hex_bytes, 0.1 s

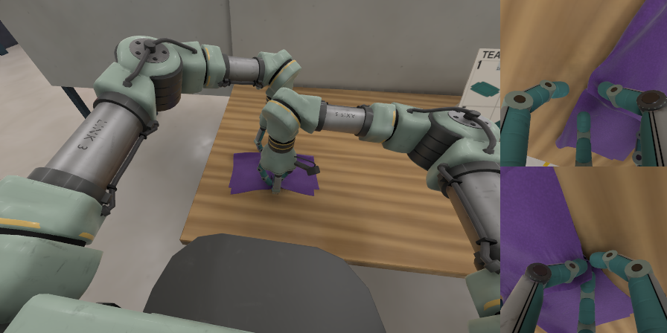R 71 464 340, 0 100 0, -90 0 -44, 7, tips 0 -4 143, 15 8 146, -8 11 142. L 71 443 471, 0 100 0, 83 0 -55, 40, tips 0 28 147, 24 -14 147, -24 -14 146. Base. Head 9 49. Camera 1278, 0 75 66, 100 0 0

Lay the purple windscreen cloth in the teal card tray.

800800800800800800FFF8008008008008008008008008007F680680C800800800C678007CD7F37C18267E78408227F6800800800800800
